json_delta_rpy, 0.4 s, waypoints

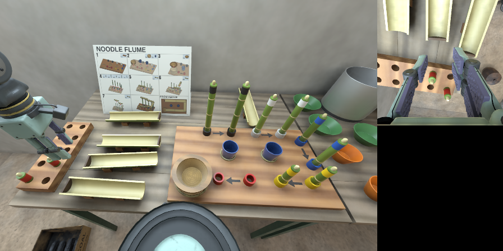R 528 312 151, 0 -1 -100, -100 0 0, 41. Base. Head -8 48. Camera 234 -11 518, 66 -9 -74, -14 -99 0

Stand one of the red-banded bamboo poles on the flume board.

{"arm": {"position": {"x": 22.5, "y": 95.0, "z": -31.9}, "rotation": {"roll": 0.6, "pitch": -0.1, "yaw": 0.0}}, "base": {"forward": -0.1, "left": 0.1, "turn_left": 0.0}}
